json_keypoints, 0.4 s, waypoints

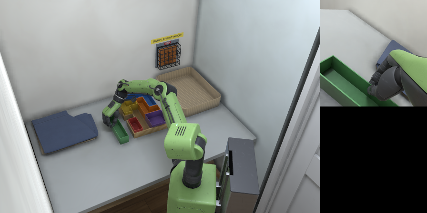R 481 -511 46, -2 11 -99, 71 70 6, 0, tips 15 41 123, 19 53 125, 4 51 125, -13 49 122. Base. Camera 97 751 1305, 8 -75 -65, -99 -12 2
{"arm": {"points": [483.8, -524.9, 164.9, 473.9, -518.2, 45.0, 488.1, -504.1, 46.3], "thumb": [15.2, 40.6, 123.5], "index": [18.7, 53.0, 125.3], "middle": [3.9, 51.2, 124.7], "ring": [-12.6, 49.2, 121.6]}, "base": [0.0, 0.0, 0.000]}

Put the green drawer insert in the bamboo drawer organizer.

{"arm": {"points": [483.8, -527.1, 212.5, 473.6, -520.5, 92.7, 488.2, -506.1, 94.0], "thumb": [20.3, 74.3, 103.6], "index": [18.6, 28.2, 112.4], "middle": [4.5, 40.1, 118.5], "ring": [-11.6, 43.7, 118.5]}}
